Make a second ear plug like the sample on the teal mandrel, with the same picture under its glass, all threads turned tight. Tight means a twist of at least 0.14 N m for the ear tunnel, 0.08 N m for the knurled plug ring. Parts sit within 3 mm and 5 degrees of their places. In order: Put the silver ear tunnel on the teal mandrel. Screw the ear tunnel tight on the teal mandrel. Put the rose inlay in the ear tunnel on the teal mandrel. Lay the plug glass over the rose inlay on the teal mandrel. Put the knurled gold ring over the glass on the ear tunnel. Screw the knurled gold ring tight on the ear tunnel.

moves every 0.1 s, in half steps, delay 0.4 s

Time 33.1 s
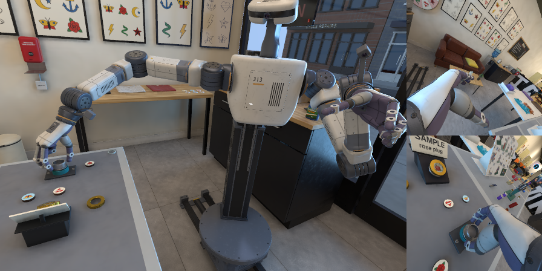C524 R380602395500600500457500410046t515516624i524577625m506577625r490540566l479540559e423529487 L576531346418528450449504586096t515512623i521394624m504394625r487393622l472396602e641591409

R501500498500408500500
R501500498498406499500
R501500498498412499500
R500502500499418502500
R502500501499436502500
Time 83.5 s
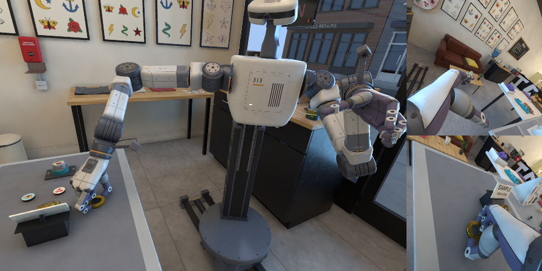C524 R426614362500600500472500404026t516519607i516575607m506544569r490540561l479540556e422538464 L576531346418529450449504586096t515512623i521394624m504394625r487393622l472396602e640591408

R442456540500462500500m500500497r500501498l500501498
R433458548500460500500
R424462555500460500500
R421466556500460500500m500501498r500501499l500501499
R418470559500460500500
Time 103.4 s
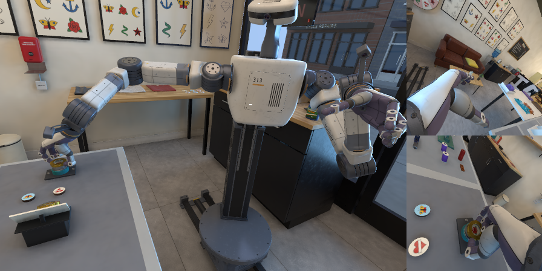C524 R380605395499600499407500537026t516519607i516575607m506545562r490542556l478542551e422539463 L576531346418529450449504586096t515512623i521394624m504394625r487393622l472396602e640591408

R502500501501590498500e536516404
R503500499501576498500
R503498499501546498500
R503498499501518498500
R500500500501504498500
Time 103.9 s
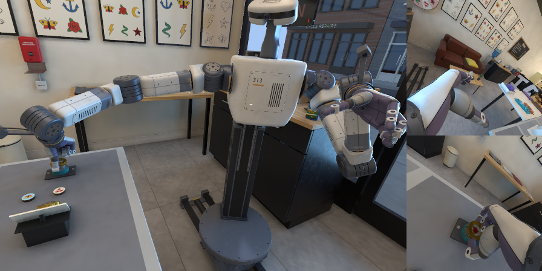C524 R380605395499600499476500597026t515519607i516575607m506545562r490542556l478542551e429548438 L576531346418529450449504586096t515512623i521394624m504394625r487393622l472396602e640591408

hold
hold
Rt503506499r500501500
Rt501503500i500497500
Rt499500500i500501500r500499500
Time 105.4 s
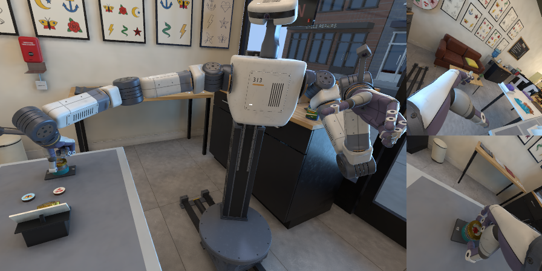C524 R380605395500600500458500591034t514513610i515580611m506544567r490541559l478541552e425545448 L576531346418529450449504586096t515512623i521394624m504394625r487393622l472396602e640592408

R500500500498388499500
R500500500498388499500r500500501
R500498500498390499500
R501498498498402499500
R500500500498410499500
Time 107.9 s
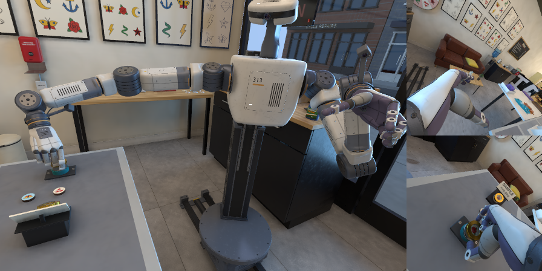C524 R380605395500600500573500432035t515513610i515581611m506544574r490540566l478539560e424541454 L576531346418529450449504586096t515512623i521394624m504394625r487393622l472396602e640591408

hold
R499500502500502500500t501504497i501496497
Rt500500499
R500500500500502500500t500502500i500497499l501500499
Rt500504500i500495499m500500497r500500497l501501498
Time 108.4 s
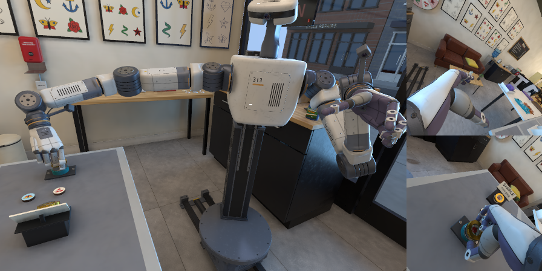C524 R380605395500600500573500432030t516516608i516578609m506544574r490540566l478539560e424541454 L576531346418529450449504586096t515512623i521394624m504394625r487393622l472396602e640591409

R500498500500516500500t500507499i501493498l501500497
R499500502500546500500m500500497r500500497l501500497
R499500502500572500500t501507499m500500497r500500497
R501498503500588500500m500500497r500500497l501500498
R499500502500596500500m500500497r500500497l500500498
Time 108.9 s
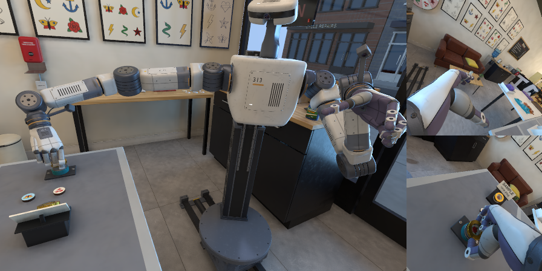C524 R380605395500600500571500430027t516518607i516575607m506544572r490540564l479539558e423540456 L576531346418529450449504586096t515512623i521394624m504394625r487393622l472396602e640591409

R499500502499594502500i501493499m500500497r500500497l500500498e507458579
R502498501499580502500
R502500501497568501500m500500497r500501498l500501498
R499500502498564499500
R500500500500560500500
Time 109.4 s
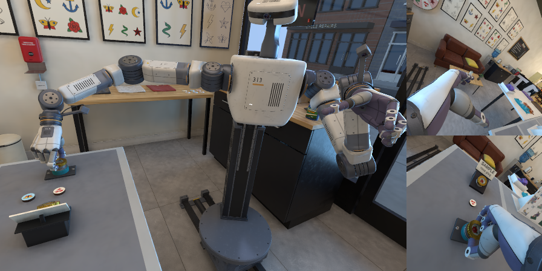C524 R380605395500600501510501401026t516519607i517575607m506544568r490540560l479539554e422529479 L576531346418529450449504586096t515512623i521394624m504394625r487393622l472396602e640591409

R502500501500556500500m500501498r500501499l500501499
R502500501499554502500
R502500501500554500500
R502502501502566501500t501506498r499501499l500501499e496516492
R500502500502578501500e493536489
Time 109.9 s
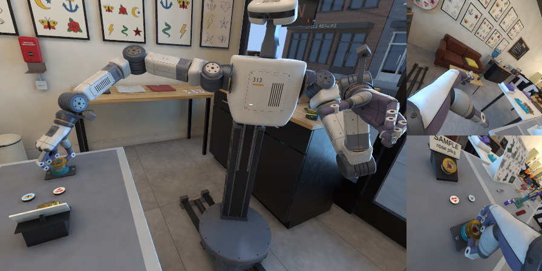C524 R380605395501600501453501412026t516519607i517576608m506544564r490541558l479540552e423521483 L576531346418529450449504586096t515512623i521394624m504394625r487393622l472396602e640591408

R501500498499590502500
R501500498499600502500
R499500497502610501500
R499500497502614501500
R498500499502614501500
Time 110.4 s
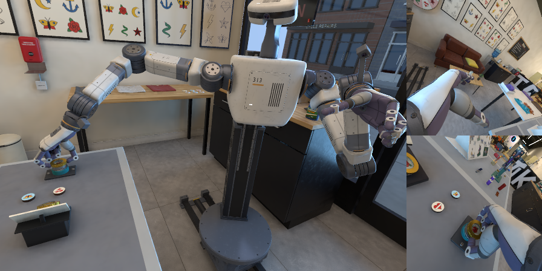C524 R380605395501600500412501452026t516519606i517576608m506545563r490542556l478542551e423525480 L576531346418529450449504586096t515512623i521394624m504394625r487393622l472396602e640591408

R498500499503614499500
R498500499503614499500e518558396
R500500500503614499500
R500500500503610499500
R500502500501598498500
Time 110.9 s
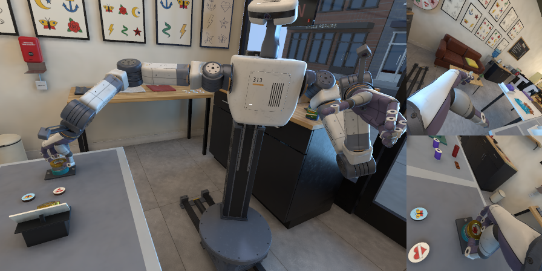C524 R380605395499600499410500544026t516519607i517575608m506545563r490542556l478542551e422540461 L576531346418529450449504586096t515512623i521394624m504394625r487393622l472396602e640591408

R500500500501588498500e539506401
R500500500501566498500
R500498500501534498500
R502500501501510498500
hold
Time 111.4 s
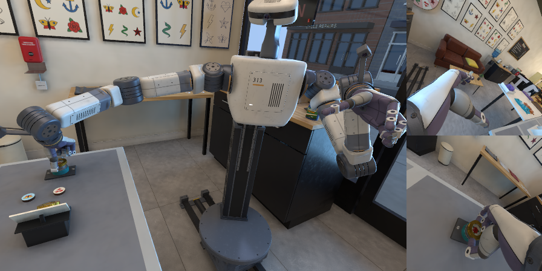C524 R380605395499600499482501598026t516519606i516575608m506545563r490542556l478542551e430548436 L576531346418529450449504586096t515512623i521394624m504394625r487393622l472396602e640591408

hold
Rt501504499i500495498r500501500
Rt500501500i500498500
R500500500500498500500t499499500i500501500r500499500
R500500500500492500500t499497501i500503500r500499500
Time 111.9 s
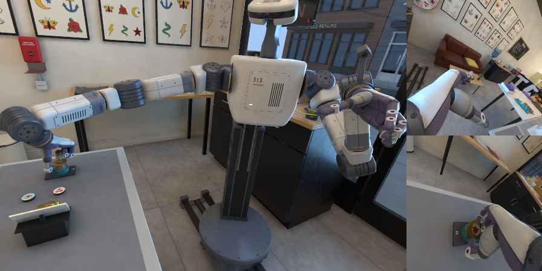C524 R380605395500600500504500600026t516519606i517575608m506545563r490542556l478542551e433548431 L576531346418529450449504586096t515512623i521394624m504394625r487393622l472396602e640591408

R498500499500466500500t499495504i499505503
R500500500500438500500
R501500503500418500500m500499503r500499502l500499502
R501500503501404498500t500499500i500500501m500498507r500499504l500499503
R500498500501394498500m500498507l501497504
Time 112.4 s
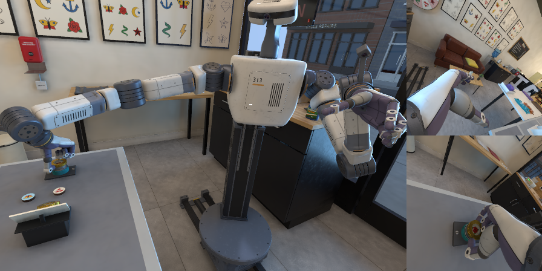C524 R380605395500600500499500600030t516517607i516578608m506545563r490542556l478542551e431548434 L576531346418529450449504586096t515512623i521394624m504394625r487393622l472396602e640591408

R502498501500390500500m500500506r500500506l501499505
R502500501498388499500m500501505
R502500501499388497500r500500504l500500503
R500500500500388500500m500500502
R500500500498388499500r500500502l500500502e502448582
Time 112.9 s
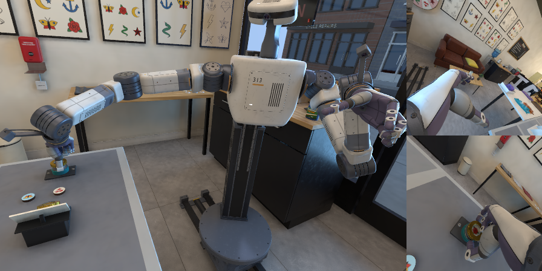C524 R380605395500600501427499568034t515513610i515581611m506543570r490541560l478539555e423541458 L576531346418528450449504586096t515512623i521394624m504394625r487393622l472396602e640591408

R501500498498392499500
R501498498498402499500
R500500500499408497500e508462531
R496500499499422497500e507462511
R494498498498436499500
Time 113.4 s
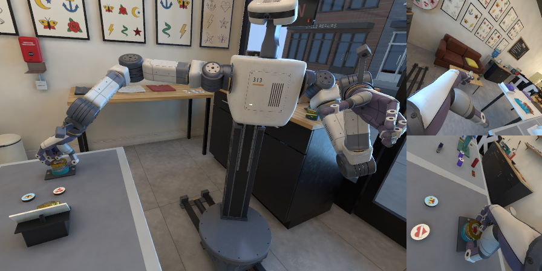C524 R380605395500600501403500476034t515513610i515581612m506544574r490541566l478539559e422528479 L576531346418528450449504586096t515512623i521394624m504394625r487393622l472396602e640591408

R497498497497446501500
R496498499498448499500
R497500501500446500500
R498500499500442500500
R501502498500438500500
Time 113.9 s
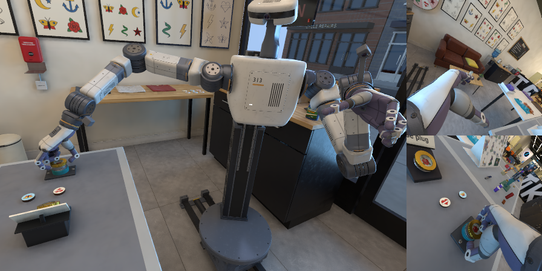C524 R380605395500600501442501419034t515513610i515581612m506544574r490541566l478539560e423521483 L576531346418529450449504586096t515512623i521394624m504394625r487393622l472396602e640591408

R501502498498436499500
R501500498500424500500
R501500498500410500500
R501500496500406500500
R499500497500410500500
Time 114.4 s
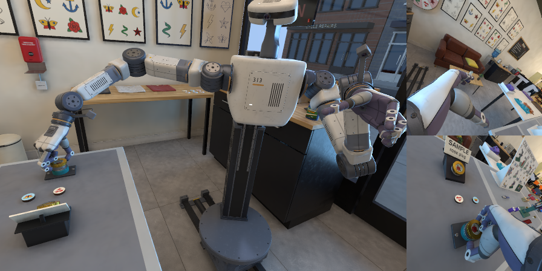C524 R380605395500600501488501401034t515513610i515581612m506544574r490541566l478539560e422528481 L576531346418529450449504586096t515512623i521394624m504394625r487393622l472396602e640591408

R500500500500418500500
R502500501500446500500
R502502501502476501500
hold
hold
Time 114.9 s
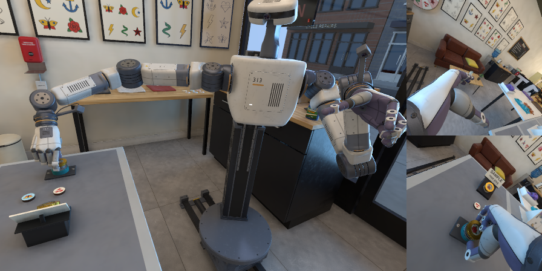C524 R379605395500600500560500420034t515513610i515581612m506544574r490541566l478539560e422539459 L576531346418529450449504586096t515512623i521394624m504394625r487393622l472396602e640591408

hold
Rt501505496i501495496
hold
Ri501496497
R499500502500502500500t500503500i499501500
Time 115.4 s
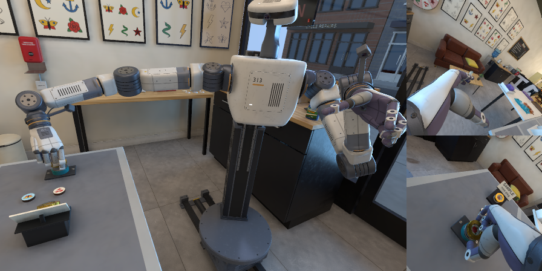C524 R380605395500600500573500431034t515513610i515581612m506544574r490541566l478539560e423541454 L576531346418528450449504586096t515512623i521394624m504394625r487393622l472396602e640591408

Rt500503500i500499500r500500499l501500499
R500498500500508500500t500506499i500495499m500500497r500500497l501500498
R500500500500532500500t500507498i501492498l501500497
R500500500500562500500t501507498m500500497r500500497
R501498503500582500500t501509498i501492497m500500497r500500497l501500498
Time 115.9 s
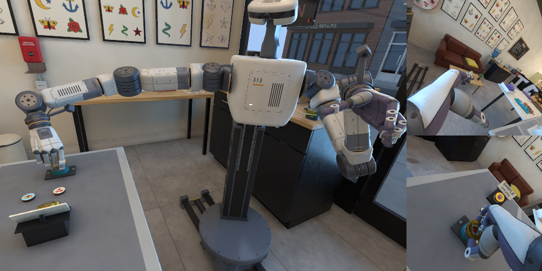C524 R379605395500600500572500431028t516518607i516578608m506544574r490541566l478539560e423541454 L576531346418529450449504586096t515512623i521394624m504394625r487393622l472396602e640591408

R501498503498592499500m500500497r500500497l500500498
R502500501498592499500m500500497r500500497l500500498
R502498501499582502500m500500497r500500497l500500498e507464562
R500498500499570502500
R500498500499564502500i501492498m500500497r500501497l500501498
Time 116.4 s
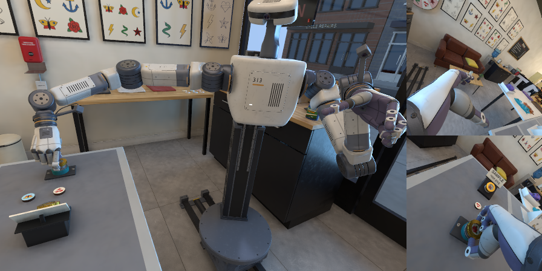C524 R380605395500600501535501406025t516520606i516576607m506544569r490540562l479540556e422532474 L576531346418528450449504586096t515512623i521394624m504394625r487393622l472396602e640591408

R500498500500558500500
R501498498500554500500
R501498498498554499500m500501498r500501499l500501499
R501498498498554499500
R503500499500558500500e500500496
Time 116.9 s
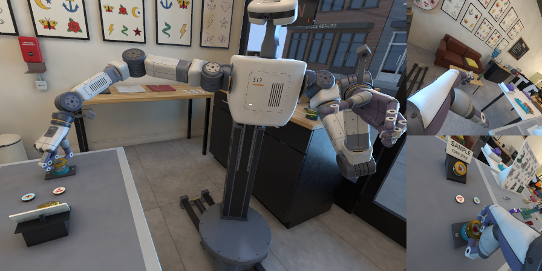C524 R380605395500600501469501405025t516520606i516576607m506544565r490541558l479540553e423524483 L576531346418529450449504586096t515512623i521394624m504394625r487393622l472396602e640591408

R501500498500568500500r499501499e497520497
R501498498499576502500
R499498497499588502500
R499498497500602500500
R498498499500610500500
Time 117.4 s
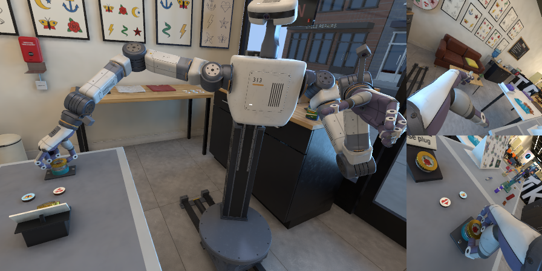C524 R380606395501600501428501430025t516520606i516576607m506545563r490542556l478541551e423522482 L576531346418529450449504586096t515512623i521394624m504394625r487393622l472396602e640591408

R498498499502612501500
R498498499503612499500
R498498499503614499500e509564401
R500498500503614499500
R500498500503612499500
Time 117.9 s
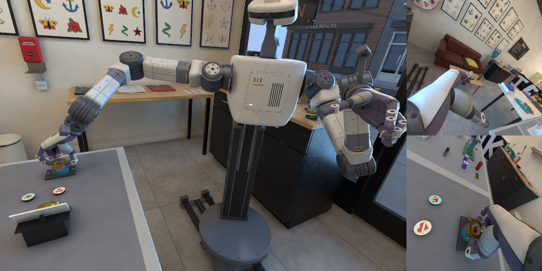C524 R380605395500600499400500506026t516519607i516575607m506545563r490543556l478542551e422533470 L576531346418529450449504586096t515512623i521394624m504394625r487393622l472396602e640591408

R501500503503586499500
R504498501503544499500
hold
hold
Rt503509498i500493498
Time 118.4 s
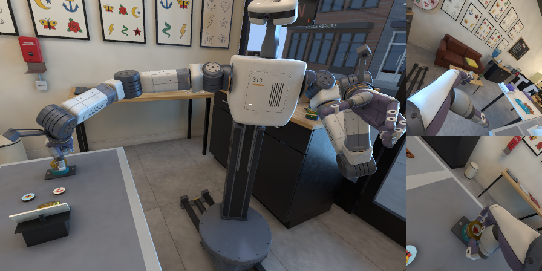C524 R380605395500600499448500586026t513519606i517575607m506545563r490543556l478542551e426546447 L576531346418529450449504586096t515512623i521394624m504394625r487393622l472396602e640591408

Rt503511497i501491497m500500501
R500500500500502500500t503517495i502486495
R500498500500508500500t503518495i502484495
R499498502500528500500t503518495
R499500502500544500500m500500499
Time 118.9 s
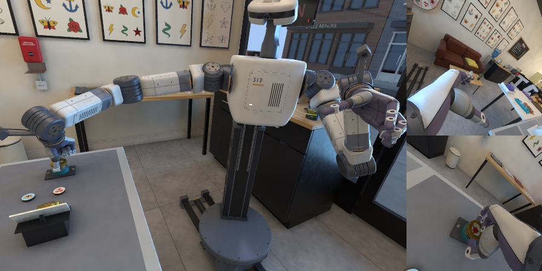C524 R380605395500600500458500591025t516519606i516575607m506545563r490543556l478542551e426547446 L576531346418529450449504586096t515512623i521394624m504394625r487393622l472396602e640591408

R500500500500534500500
hold
hold
hold
hold
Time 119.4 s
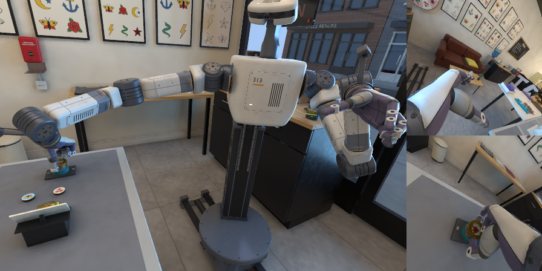C524 R380605395500600501478499598024t512521606i516575607m506545563r490543556l478542551e429549439 L576531346418529450449504586096t515512623i521394624m504394625r487393622l472396602e640591408

R499498502500504500500t508518495
R499498502500508500500
R499500502500528500500
R500500500500546500500
R502500501500540500500e521492455
hold
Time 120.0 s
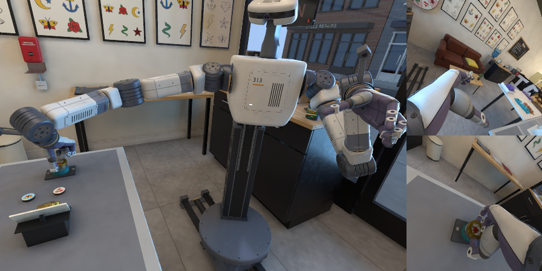C524 R380605395500600501479499598024t512520606i516575607m506545562r490543556l478542551e429549439 L576531346418529450449504586096t515512623i521394624m504394625r487393622l472396602e640591408

Rt509518494
R493500502
hold
Rt510517495
Rt506509498i501491498
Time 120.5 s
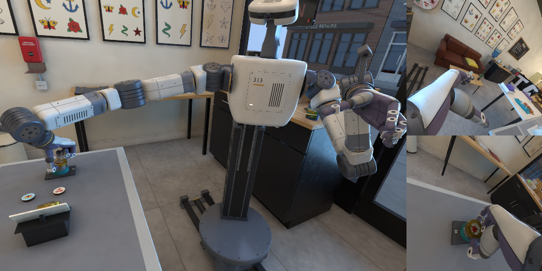C524 R381605395500600501501499600024t512521606i516575607m506545562r490543556l478542551e432548432 L577531346418528450449504586096t515512623i521394624m504394625r487393622l472396602e640591408

Rt500499500i500499500
Rt499498500i500502500
R496500500498500499500t500497500i499504501
R497500501498482499500t501492506i499509510m500499503r500499502l500499502
R497498501500450500500t503488511i499510512m500499507r501497503l500499504
R499496502500424500500t504492509i500505507m500499508r500498506l500499503
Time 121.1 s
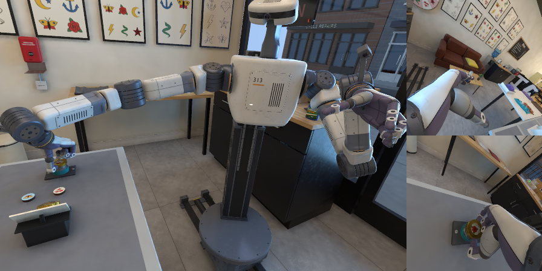C524 R380605395500600501501499600026t510520606i516576608m506545562r490543556l478542551e432548431 L577531346418528450449504586096t515512623i521394624m504394625r487393622l472396602e640591408

R502494501500414500500t503497504i500500501m500500506r500499504l501499505
R502494501500412500500t502500501m500500505
R503496499500412500500r500500502l501499503
R500496500501414498500r500500502
R500496500501414498500r500500502l500500501
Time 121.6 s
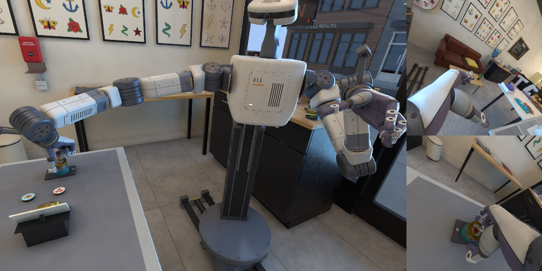C524 R380605395500600500464500593042t513508617i515587619m506543570r490540561l478540555e426546446 L576531346418529450449504586096t515512623i521394624m504394625r487393622l472396602e640591408

R502488501498432499500r500500502l500500501
R502478501498464499500r500500502
R506464502498488506500
R509452503494490515500
R520440510491488524500
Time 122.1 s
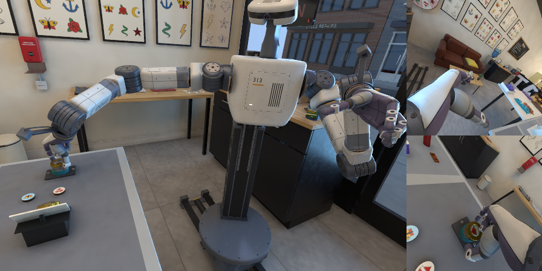C524 R380603395500600501409500541041t515508617i515586618m506543574r490540564l478539559e422537465 L576531346418528450449504586096t515512623i521394624m504394625r487393622l472396602e640591408

R530430518488486527500
R538424523488484526500e505462560
R543422527490484526500e509466563
R547430528490484526500
R545440528490484526500
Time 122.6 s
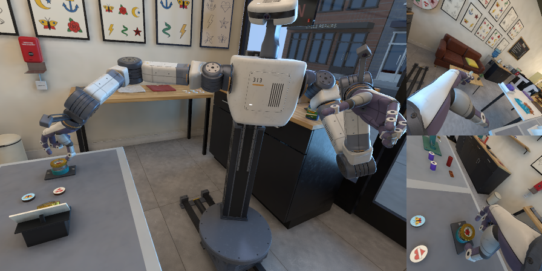C524 R383592396488599495404489526041t515508617i515586618m506543574r490540566l478539559e422530475 L576531346418529450449504586096t515512623i521394624m504394625r487393622l472396602e640591408

R540452525490484526500
R533464521490486526500
R526476516490486526500
R519486511490484526500
R511494506492486521500
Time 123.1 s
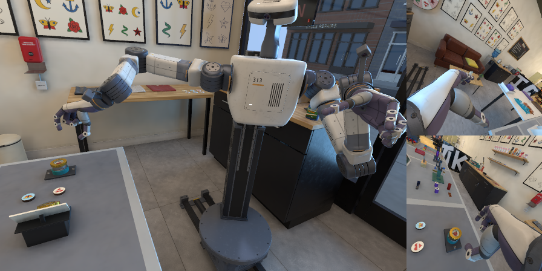C524 R393574402466593483406468514041t515508617i515586618m506543574r490540566l478539559e425521490 L576531346418528450449504586096t515512623i521394624m504394625r487393622l472396602e640591408

hold
R500500500
hold
R500500500
hold
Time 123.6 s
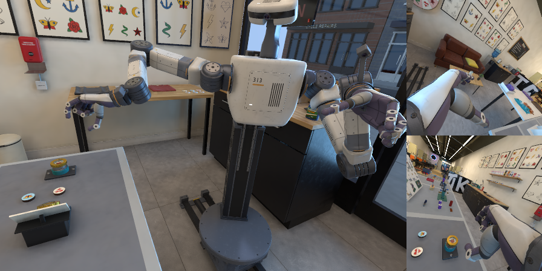C524 R398568405451582471414450506041t515508617i515586618m506543574r490540566l478539559e427517495 L576531346418528450449504586096t515512623i521394624m504394625r487393622l472396602e640591408

hold
hold
hold
hold
hold
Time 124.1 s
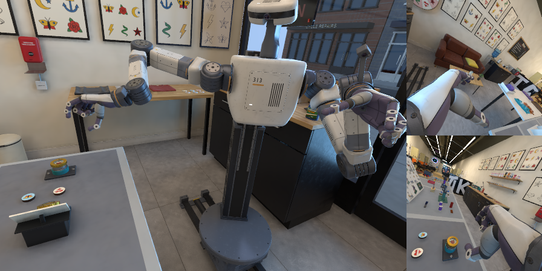C524 R398568405451582471414450506041t515508617i515586618m506543574r490540566l478539559e427517495 L576531346418529450449504586096t515512623i521394624m504394625r487393622l472396602e640591408

hold
hold
hold
hold
hold
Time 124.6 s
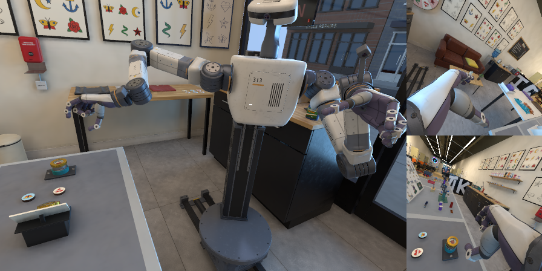C524 R398568405451582471414450506041t515508617i515586618m506543574r490540566l478539559e427517495 L576531346418529450449504586096t515512623i521394624m504394625r487393622l472396602e640591408

done
